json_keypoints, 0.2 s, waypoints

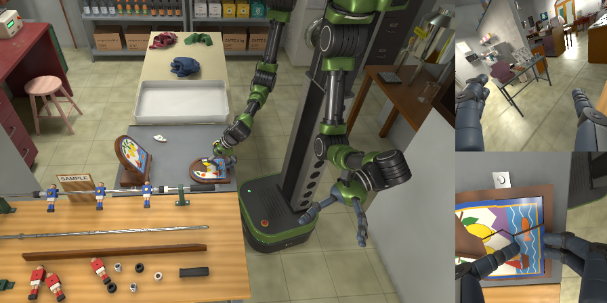R 442 101 26, 0 0 -100, -97 23 0, 31, tips 0 -24 129, 12 25 131, -12 24 130. L 387 738 458, 79 58 -18, 47 -77 -42, 126, tips 0 75 145, 12 -74 147, -12 -74 147. Base. Camera 769 1010 1082, -26 -67 -70, -95 32 4
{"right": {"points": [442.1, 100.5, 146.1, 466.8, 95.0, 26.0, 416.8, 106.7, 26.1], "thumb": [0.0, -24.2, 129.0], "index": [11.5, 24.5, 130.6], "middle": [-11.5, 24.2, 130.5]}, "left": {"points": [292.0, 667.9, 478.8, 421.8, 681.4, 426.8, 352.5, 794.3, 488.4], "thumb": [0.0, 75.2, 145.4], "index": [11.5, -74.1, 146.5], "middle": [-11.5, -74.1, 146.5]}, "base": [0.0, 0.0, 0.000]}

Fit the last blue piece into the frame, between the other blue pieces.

{"right": {"points": [442.1, 100.8, 144.3, 459.7, 97.0, 24.3, 424.1, 105.3, 24.4], "thumb": [0.0, -18.9, 126.4], "index": [11.5, 19.8, 129.0], "middle": [-11.5, 20.0, 129.2]}, "left": {"points": [292.0, 667.9, 478.8, 421.9, 681.3, 426.9, 352.6, 794.3, 488.4]}, "base": [-0.1, -0.1, 0.000]}
